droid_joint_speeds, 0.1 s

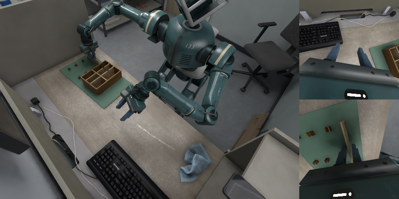R joints 56 93 -62 101 -90 84 99, 356 -512 53, 0 0 -100, -100 -1 0, 18. L joints 76 19 -53 94 -127 90 33, 579 28 219, 56 -29 -77, -46 -89 0, 55. Torso joints 261. Base. Camera 767 301 812, -46 -32 -83, -65 76 6

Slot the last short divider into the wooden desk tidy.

[0.00, 0.00, 0.00, 0.00, 0.00, 0.00, 0.00, 0.99, 0.00, 0.00, 0.00, 0.00, 0.00, 0.00, 0.00, 0.50, 0.000, 0.000, 0.000, 0.00]
